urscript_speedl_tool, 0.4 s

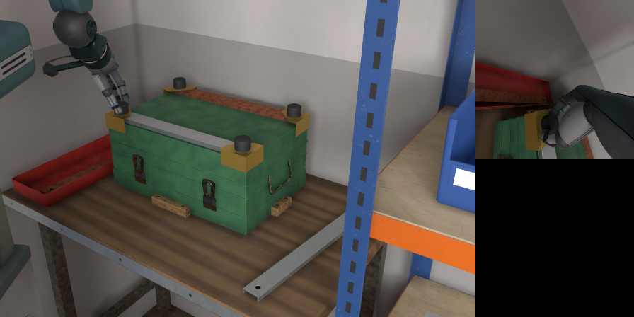R -270 434 1109, 29 96 2, -7 0 100, 30, tips 15 24 124, 21 68 126, 4 69 125. Base. Camera 634, 0 46 89, 100 1 0

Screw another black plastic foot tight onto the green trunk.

speedl(in_tool([-0.001, -0.001, 0.000, 0.00, 0.00, 0.00]), a=5)
rq_move(230)
set_thumb([0.004, 0.039, -0.010])
set_index([-0.001, -0.027, -0.007])
set_middle([0.000, -0.013, -0.003])
set_base([0.000, 0.000, 0.000])
